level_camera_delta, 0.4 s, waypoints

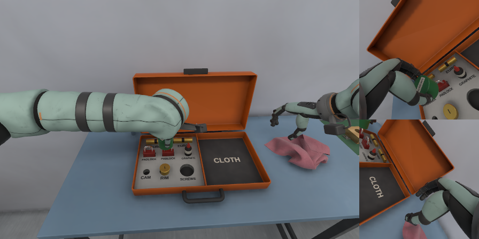R 295 324 348, -4 100 7, -43 -8 90, 44, tips 12 11 105, 18 67 105, 3 68 105. L -37 359 347, -2 100 5, 21 5 -98, 38, tips 12 -11 104, 18 -63 106, 3 -62 105. Base. Camera 493, 1 64 77, 100 -1 0

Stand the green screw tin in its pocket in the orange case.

R500500500500500500501t500500500i500500500m500500500 L561528470500516499485t500487498i500507499m500506499 B500500500
